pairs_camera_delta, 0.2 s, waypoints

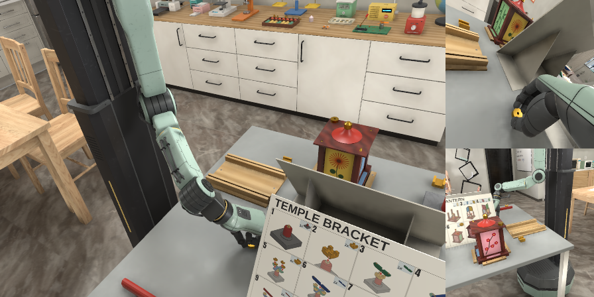R 82 269 966, 11 80 59, 99 -13 0, 18, tips 20 37 148, 31 75 150, 8 74 150, -13 50 70. Base. Camera 824, -11 -79 -60

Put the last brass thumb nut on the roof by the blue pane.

position x=-4 y=-25 z=-16 rotation rx=-0.3 ry=-1.1 rz=-1.8 grip=-15 thumb thumb_x=+1 thumb_y=+10 thumb_z=-2 index index_x=-1 index_y=-4 index_z=-1 middle middle_x=+0 middle_y=-3 middle_z=-1 ring ring_x=+0 ring_y=+1 ring_z=-2 | base forward=+0 left=+0 turn_left=+0.0
